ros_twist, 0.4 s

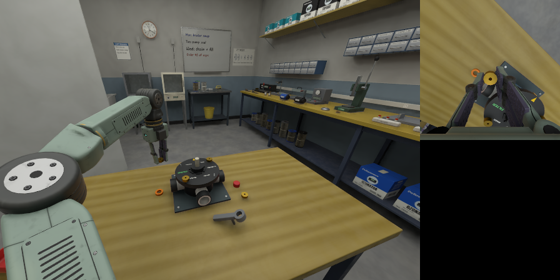R 808 -99 133, 0 0 -100, 44 -90 0, 24. Base. Camera 237 -42 468, 80 -42 -43, -46 -89 0

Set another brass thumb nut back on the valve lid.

twist: {linear: {x: -0.062, y: -0.110, z: 0.029}, angular: {x: -0.01, y: 0.01, z: 1.88}}
gripper: {position: 0.018}
cmd_vel: {linear: {x: 0.000, y: 0.000}, angular: {z: 0.000}}
